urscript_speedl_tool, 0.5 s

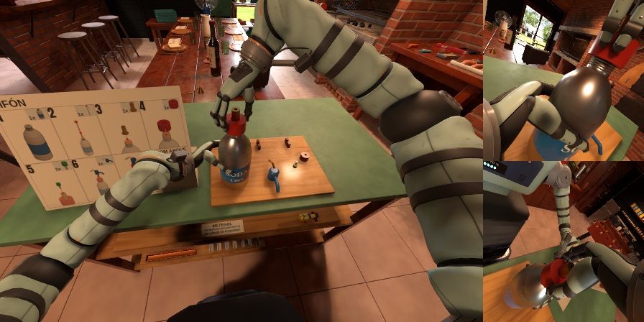R -7 220 304, 0 100 0, -85 0 -53, 45, tips 12 9 105, 21 67 106, 5 67 106. L -13 343 305, 95 31 -7, -7 0 -100, 81, tips 13 11 103, 17 -87 104, 3 -87 105. Base. Camera 463, 3 76 65, 100 -4 0

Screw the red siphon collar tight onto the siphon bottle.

speedl(in_tool([0.001, -0.003, 0.002, 0.00, 0.01, 1.68]), a=5) # right
rq_move(167) # right
set_thumb([0.005, 0.044, -0.007]) # right
set_index([-0.001, -0.026, -0.001]) # right
set_middle([0.000, -0.024, -0.006]) # right
speedl(in_tool([0.000, 0.000, 0.001, 0.00, 0.00, 0.00]), a=5) # left
rq_move(33) # left
set_thumb([0.000, 0.000, 0.000]) # left
set_index([0.000, 0.000, 0.000]) # left
set_middle([0.000, 0.000, 0.000]) # left
set_base([0.000, 0.000, 0.000])
